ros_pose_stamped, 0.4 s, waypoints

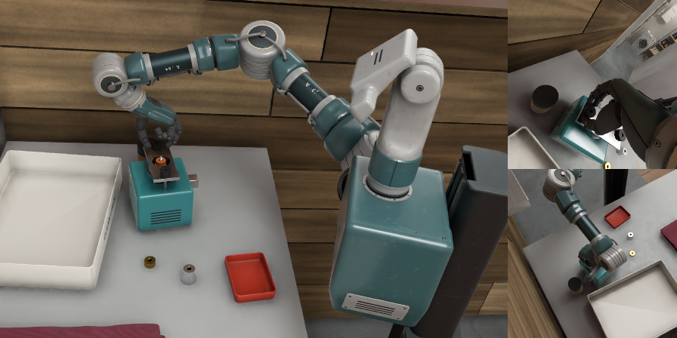R 542 -307 169, -1 1 -100, -83 -56 1, 30, tips 15 24 124, 24 69 125, 6 69 125, -10 40 66, -22 39 59. Base. Camera 183 781 953, 9 -80 -59, -98 -19 11
pose: {position: {x: 0.5420, y: -0.3066, z: 0.1686}, orientation: {x: -0.883, y: 0.469, z: 0.006, w: 0.000}}
gripper: {position: 0.0303}
thumb: {thumb_x: 0.0150, thumb_y: 0.0239, thumb_z: 0.1241}
index: {index_x: 0.0236, index_y: 0.0690, index_z: 0.1252}
middle: {middle_x: 0.0059, middle_y: 0.0695, middle_z: 0.1248}
ring: {ring_x: -0.0096, ring_y: 0.0402, ring_z: 0.0659}
little: {little_x: -0.0216, little_y: 0.0389, little_z: 0.0593}
base: {forward: 0.0000, left: 0.0000, turn_left: 0.000}

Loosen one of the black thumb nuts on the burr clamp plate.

pose: {position: {x: 0.5433, y: -0.3064, z: 0.1693}, orientation: {x: -0.600, y: 0.800, z: 0.007, w: -0.002}}
gripper: {position: 0.0306}
thumb: {thumb_x: 0.0150, thumb_y: 0.0240, thumb_z: 0.1238}
index: {index_x: 0.0235, index_y: 0.0683, index_z: 0.1252}
middle: {middle_x: 0.0058, middle_y: 0.0695, middle_z: 0.1247}
ring: {ring_x: -0.0096, ring_y: 0.0402, ring_z: 0.0661}
little: {little_x: -0.0212, little_y: 0.0394, little_z: 0.0584}
base: {forward: -0.0001, left: 0.0000, turn_left: 0.000}
